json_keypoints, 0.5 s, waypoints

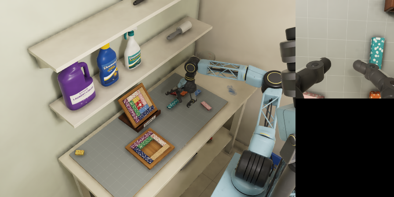R 615 -380 93, 3 20 -98, 99 -15 0, 40, tips 0 -38 175, 30 122 159, 0 26 177, -30 122 159. Base. Camera 25 853 1494, 41 -57 -71, -83 -56 -3
{"arm": {"points": [611.6, -403.9, 211.0, 585.3, -375.5, 93.5, 644.6, -384.6, 93.3], "thumb": [0.0, -37.7, 175.3], "index": [30.3, 122.3, 158.8], "middle": [0.0, 25.6, 177.0], "ring": [-30.3, 122.3, 158.8]}, "base": [0.0, 0.0, 0.000]}

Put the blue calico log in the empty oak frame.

{"arm": {"points": [614.2, -572.1, 198.5, 586.8, -543.5, 81.0, 648.1, -552.8, 80.9], "thumb": [0.0, -33.7, 175.3], "index": [30.3, 124.8, 156.0], "middle": [0.0, 32.3, 178.0], "ring": [-30.3, 124.8, 156.0]}, "base": [-0.1, 0.0, 0.000]}
